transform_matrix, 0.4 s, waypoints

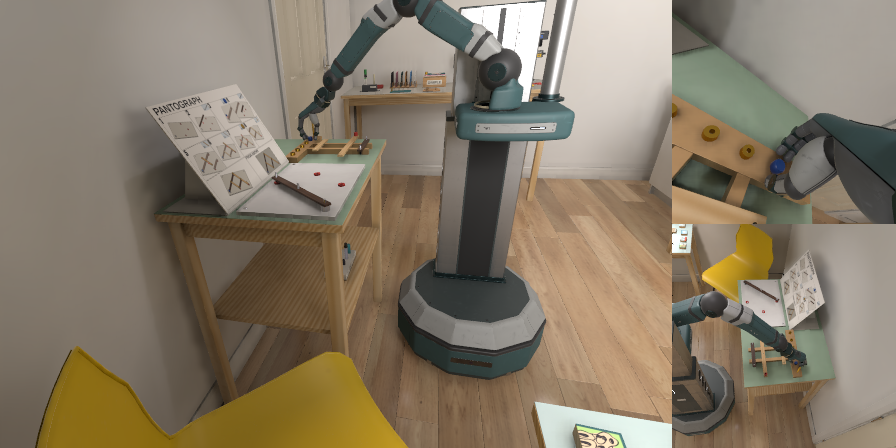R -91 -648 836, 0 0 -100, -25 -97 0, 31, tips 15 24 124, 21 70 125, 4 69 125. Base. Camera 1270 -175 1174, -86 -25 -46, -24 97 -7
matrix: 0.969 -0.247 -0.002 -0.091 -0.247 -0.969 -0.001 -0.648 -0.002 0.001 -1.000 0.836; gripper: 0.031; thumb: 0.015 0.024 0.124; index: 0.021 0.070 0.125; middle: 0.004 0.069 0.125
base: 0.000 0.000 0.000

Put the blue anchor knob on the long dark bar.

matrix: 0.969 -0.247 -0.002 -0.091 -0.247 -0.969 -0.001 -0.648 -0.002 0.002 -1.000 0.837; gripper: 0.022; thumb: 0.015 0.029 0.124; index: 0.021 0.065 0.125; middle: 0.004 0.064 0.125
